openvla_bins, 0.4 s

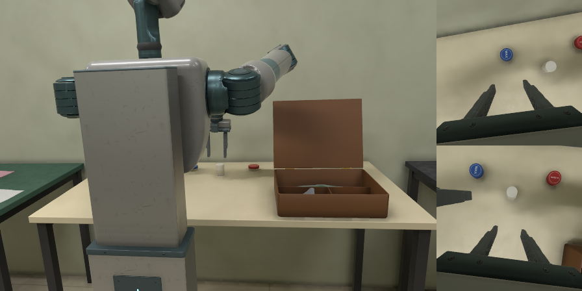R -6 40 1545, 3 93 37, 99 4 -16, 65. L -160 28 1652, 6 87 48, 99 0 -13, 78. Base. Camera 535, -4 -97 -23

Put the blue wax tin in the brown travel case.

133 130 184 131 131 126 130 133 134 175 138 128 127 155 128 128 128
